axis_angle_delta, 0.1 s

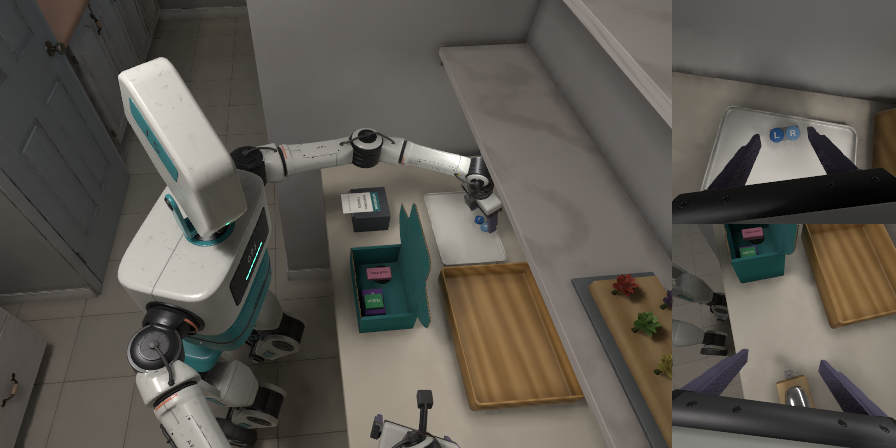R 544 -227 142, 3 36 -93, 100 -7 0, 128. L 694 449 48, 29 21 -93, 60 -80 0, 84. Base. Camera 427 -440 1089, -13 58 -80, 97 23 1

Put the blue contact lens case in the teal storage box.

right position: 0.0 0.0 0.0
left position: 0.4 0.2 -2.0; rotation: 0.00 0.00 -1.00 0.5
